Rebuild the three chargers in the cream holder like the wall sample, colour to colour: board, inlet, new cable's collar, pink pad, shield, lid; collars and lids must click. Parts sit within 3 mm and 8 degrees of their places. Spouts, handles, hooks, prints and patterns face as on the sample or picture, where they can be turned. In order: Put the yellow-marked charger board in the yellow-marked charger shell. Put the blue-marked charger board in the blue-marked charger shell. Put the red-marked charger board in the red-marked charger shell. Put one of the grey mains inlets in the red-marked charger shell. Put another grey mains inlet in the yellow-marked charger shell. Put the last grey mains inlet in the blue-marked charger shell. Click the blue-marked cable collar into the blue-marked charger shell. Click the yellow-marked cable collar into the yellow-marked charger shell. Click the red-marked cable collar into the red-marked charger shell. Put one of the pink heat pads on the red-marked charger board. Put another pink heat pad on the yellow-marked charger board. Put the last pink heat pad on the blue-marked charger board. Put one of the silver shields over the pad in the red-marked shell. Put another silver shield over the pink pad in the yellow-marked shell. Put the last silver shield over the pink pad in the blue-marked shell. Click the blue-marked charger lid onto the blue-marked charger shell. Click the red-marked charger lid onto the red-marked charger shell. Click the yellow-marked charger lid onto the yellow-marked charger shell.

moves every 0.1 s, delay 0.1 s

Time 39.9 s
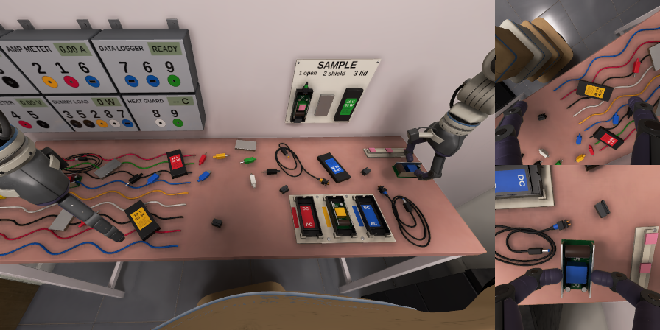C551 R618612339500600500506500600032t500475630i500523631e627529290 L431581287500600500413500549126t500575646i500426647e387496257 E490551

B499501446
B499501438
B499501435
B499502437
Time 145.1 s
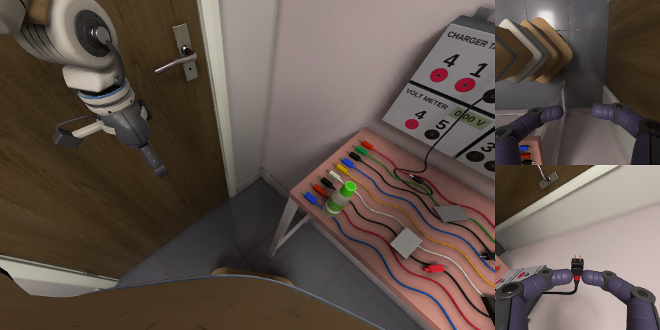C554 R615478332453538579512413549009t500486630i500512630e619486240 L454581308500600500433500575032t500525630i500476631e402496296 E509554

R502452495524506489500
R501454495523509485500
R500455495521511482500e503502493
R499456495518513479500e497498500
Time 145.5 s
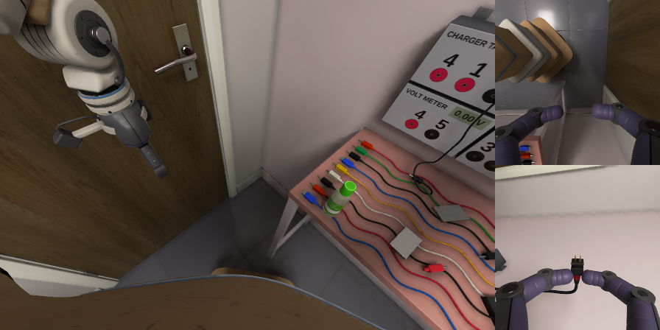C554 R617457330465516592497401516009t500486630i500512630e623489234 L454581308500600500433500575032t500525630i500476631e402496296 E509554

R499456496516514479500e492493503
R500455496515514479500e488489505
R501457496512511481500e483485506
R501460496509508485500e478483505
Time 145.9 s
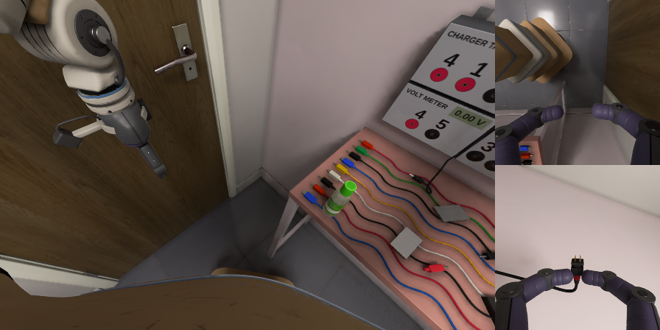C554 R618439329486501599468405497009t500486630i500512630e620485234 L454581308500600500433500575032t500525630i500476631e403496296 E509554

R500469497506505490500
R500481498503503494500
R500490498
hold
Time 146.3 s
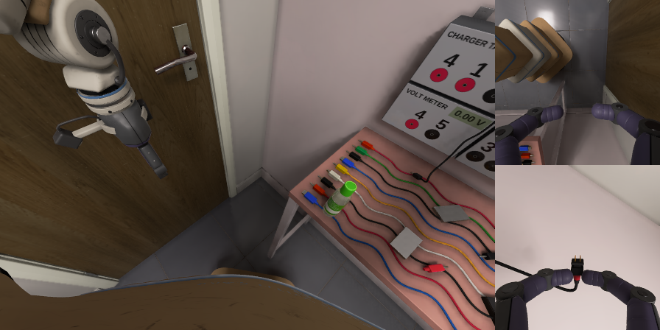C554 R619428329492495600455411492009t500486630i500512630e611478235 L454581308500600500433500575032t500525630i500476631e403496296 E509554

R499498498501500500500
hold
R499499499
hold
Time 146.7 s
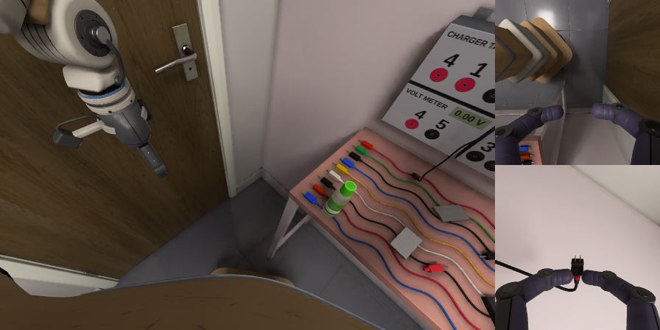C554 R619427329492495600455411492009t500486630i500512630e611478235 L454581308500600500433500575032t500525630i500476631e403496296 E509554

hold
hold
hold
hold
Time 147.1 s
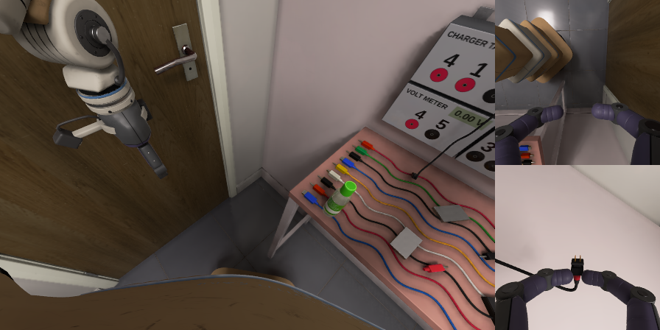C554 R619428329492495600455411492009t500486630i500512630e611478236 L454581308500600500433500575032t500525630i500476631e403496296 E509554

hold
hold
hold
hold
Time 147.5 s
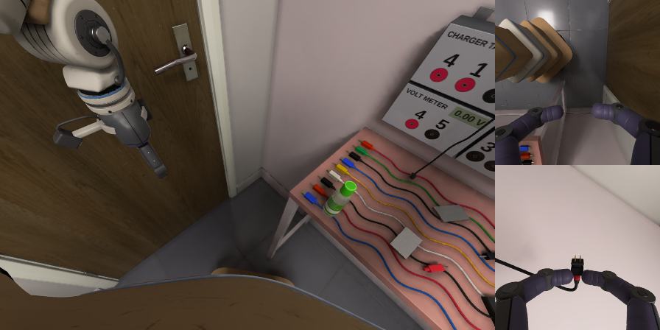C554 R619428329492495600455411492009t500486630i500512630e611478236 L454581308500600500433500575032t500525630i500476631e403496296 E509554

hold
Ri500488493
hold
hold
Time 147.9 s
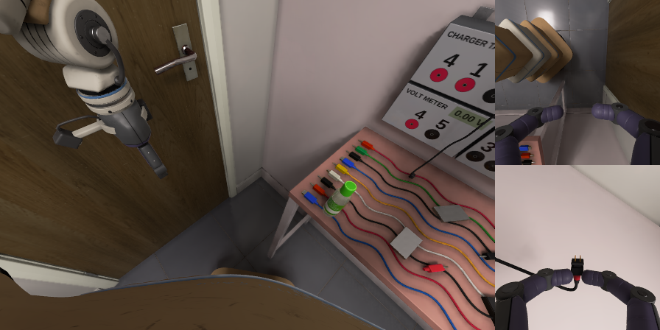C554 R619428329492495600455411492009t500486630i500512630e611478236 L454581308500600500433500575032t500525630i500476631e403496296 E509554

hold
hold
hold
hold
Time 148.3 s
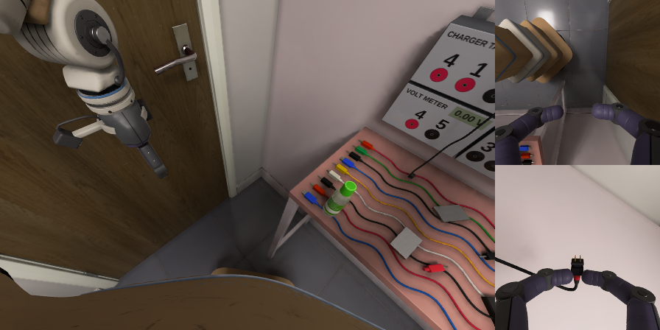C554 R619428329492495600455411492009t500486630i500512630e611478236 L454581308500600500433500575032t500525630i500476631e403496296 E509554

hold
hold
hold
hold
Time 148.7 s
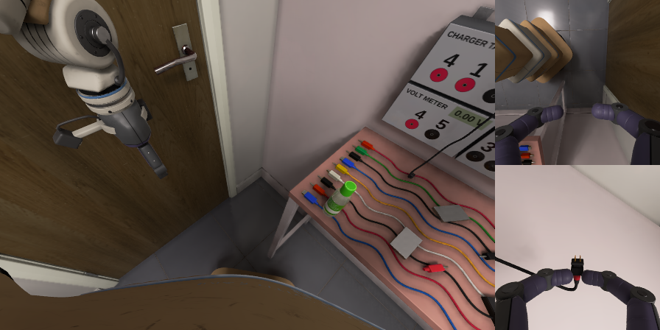C554 R619428329492495600455411492009t500486630i500512630e611478236 L454581308500600500433500575032t500525630i500476631e403496296 E509554

R499495497502501500500
R500490497503502501500
R501483496506504501500
R502477495509506500500
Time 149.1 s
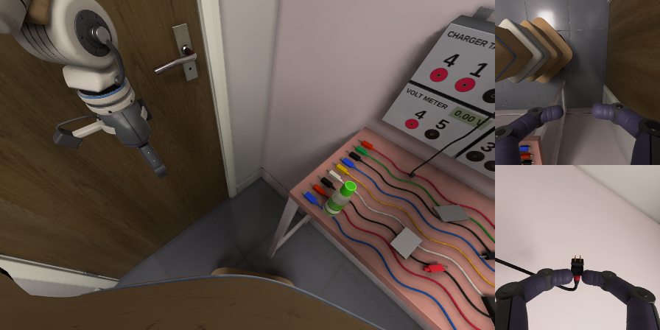C554 R620425328495492599456411490009t500486630i500512630e611478235 L454581308500600500433500575032t500525630i500476631e403496296 E509554

R503474494511507501500
R503475495511506501500
R503480496508505501500
R501487497505503500500
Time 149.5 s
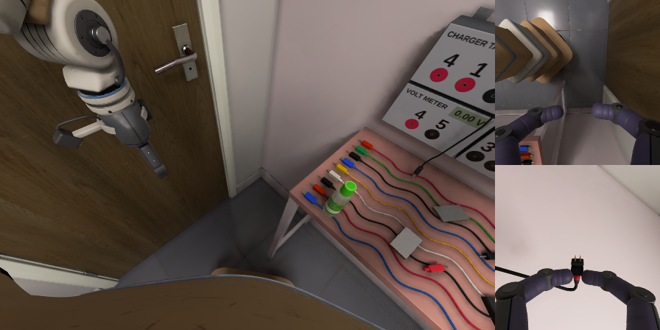C554 R622415327504477597455412481009t500486630i500512630e613479235 L454581308500600500433500575032t500525630i500476631e403496296 E509554

R499493497503502500500
hold
hold
hold
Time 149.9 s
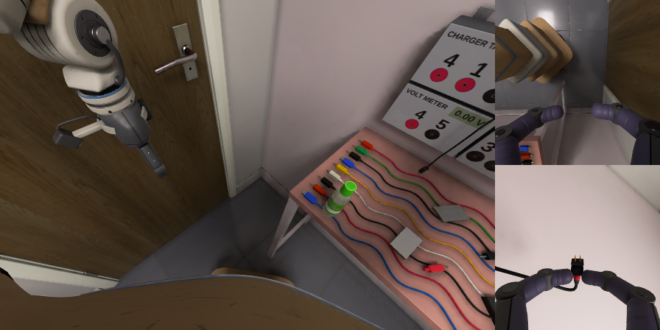C554 R622413326506474596455413479009t500486630i500512630e613480235 L454581308500600500433500575032t500525630i500476631e403496296 E509554

hold
hold
R498498499
R498499500
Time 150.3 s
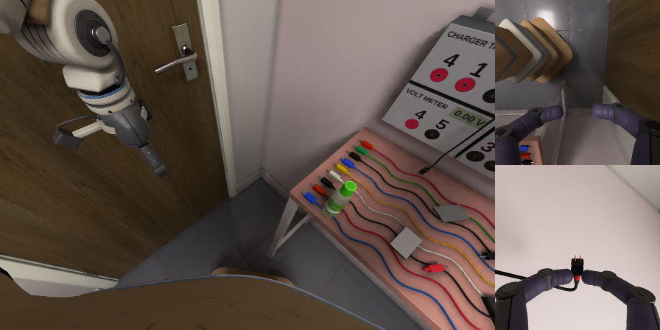C554 R622413326506474596455413479009t500486630i500512630e613480235 L454581308500600500433500575032t500525630i500476631e403496296 E509554

hold
hold
R498498498
hold
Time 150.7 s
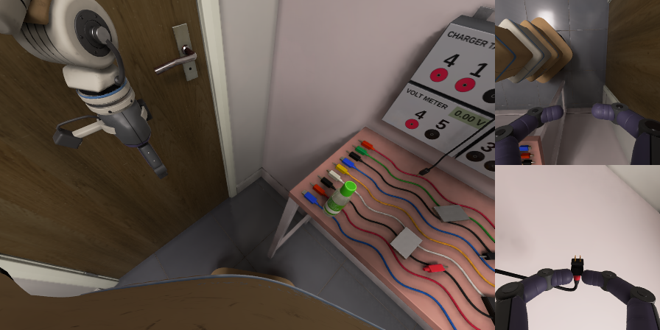C554 R622413327506474596455413479009t500486630i500512630e613480236 L454581308500600500433500575032t500525630i500476631e403496296 E509554

hold
hold
hold
hold
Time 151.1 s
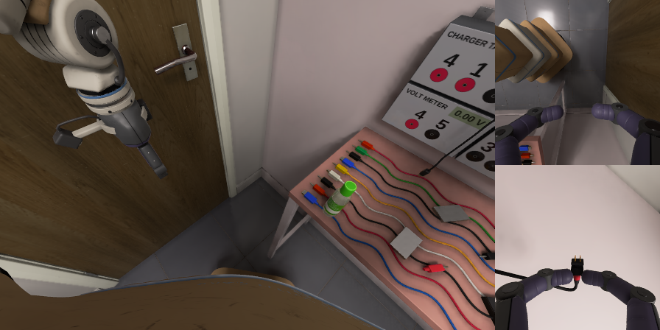C554 R622413327506474596455413479009t500486630i500512630e613480236 L454581308500600500433500575032t500525630i500476631e403496296 E509554

hold
hold
hold
hold
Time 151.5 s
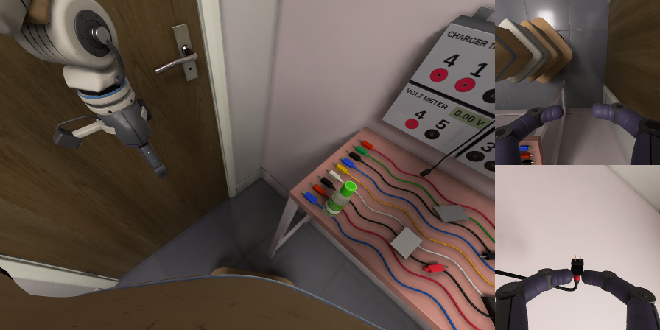C554 R622413327506474596455413479009t500486630i500512630e613480236 L454581308500600500433500575032t500525630i500476631e403496296 E509554

hold
hold
hold
B499499500
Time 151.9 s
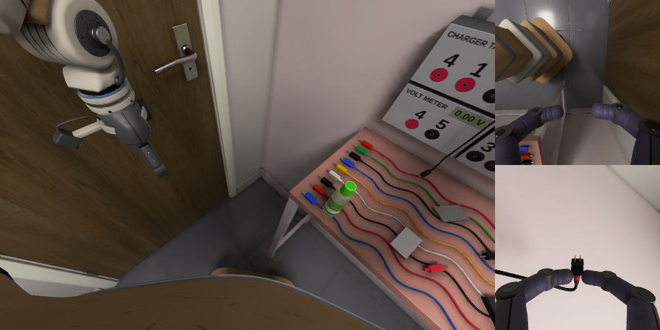C554 R622413327506474596455413479009t500486630i500512630e613480236 L454581308500600500433500575032t500525630i500476631e403496296 E509554

B498497500
B496493499
B494490498
B492486498
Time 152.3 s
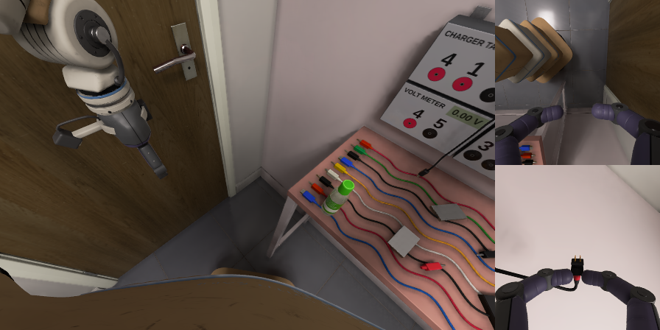C554 R622413327506474596455413479009t500486630i500512630e613480236 L454581308500600500433500575032t500525630i500476631e403496296 E509554

B491483498
B489480497
B487477496
B485474496
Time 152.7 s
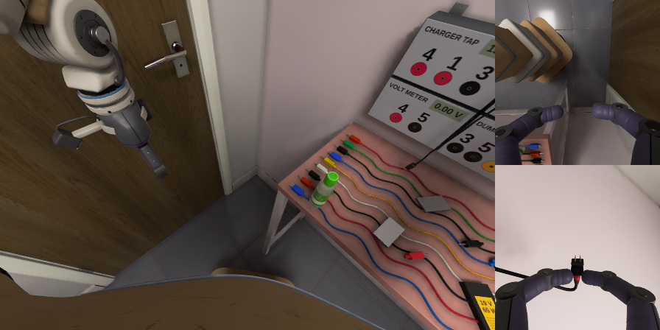C554 R622413327506474596455413479009t500486630i500512630e612480236 L454581308500600500433500575032t500525630i500476631e401496296 E509554

B483471496
B481468495
B480465494
B479463494
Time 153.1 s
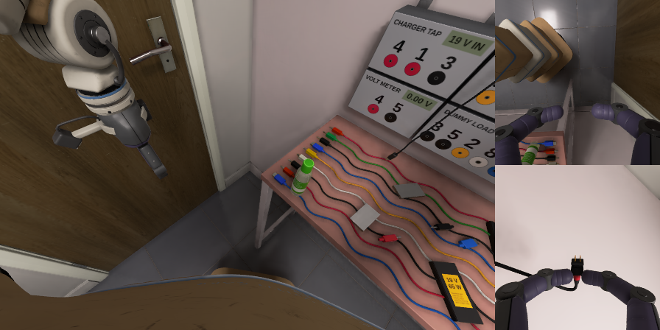C554 R622413326506474596455413479009t500486630i500512630e612480237 L454581308500600500433500575032t500525630i500476631e401496297 E509554

B477461494
B475458494
B475457494
B474455493
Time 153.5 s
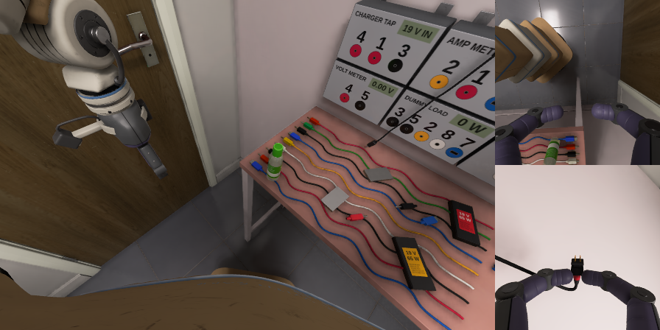C554 R622413326506474596455413479009t500486630i500512630e611480237 L454581308500600500433500575032t500525630i500476631e400496297 E509554

B472452492
B472451493
B471450493
B470449492
